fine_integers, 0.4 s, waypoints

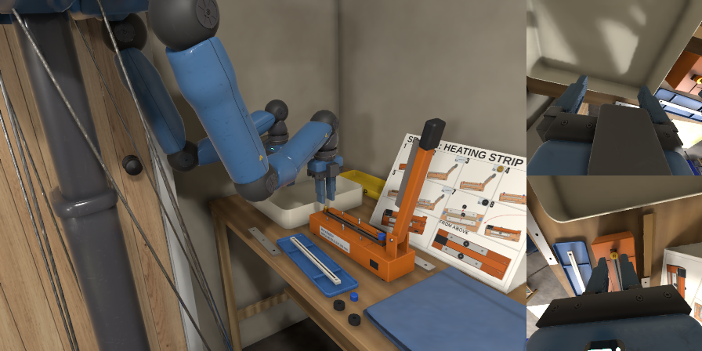R 505 -60 896, 0 0 -100, 100 -6 0, 25. L 478 134 913, 0 0 -100, 0 -100 0, 94. Base. Camera -167 -843 1347, 48 81 -34, 84 -53 -8
50504,-5957,89614,-22909,-21470,31,2485,47811,13371,91292,-31413,1,6,9400,0,0,0

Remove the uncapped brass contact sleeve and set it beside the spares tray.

50507,-5989,86363,-22912,-21476,10,2485,47820,13384,91288,-31415,2,4,9400,13,-1,1
